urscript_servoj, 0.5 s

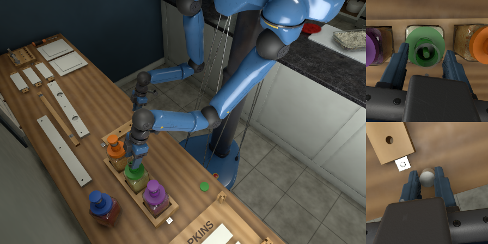R joints 14 -16 117 1 -81 -4, 406 -292 914, 34 -6 -94, -17 -98 0, 23. L joints -15 32 91 -2 -103 3, 646 66 1104, 34 -6 -94, -20 -98 0, 52. Torso joints 794. Base. Camera 808 523 1913, -43 -45 -78, -73 68 1
servoj([0.2462, -0.2710, 2.0355, 0.0235, -1.4128, -0.0704]) # right
rq_move(192) # right
servoj([-0.2697, 0.5566, 1.5960, -0.0289, -1.7997, 0.0590]) # left
rq_move(114) # left
set_torso([0.794])
set_base([0.000, 0.000, 0.0000])

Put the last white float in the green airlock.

servoj([-0.0205, -0.1017, 2.1443, -0.0359, -1.6907, 0.0773]) # right
rq_move(202) # right
servoj([-0.2112, 0.4551, 1.8426, -0.0312, -1.9441, 0.0672]) # left
rq_move(87) # left
set_base([0.000, 0.000, -0.0002])
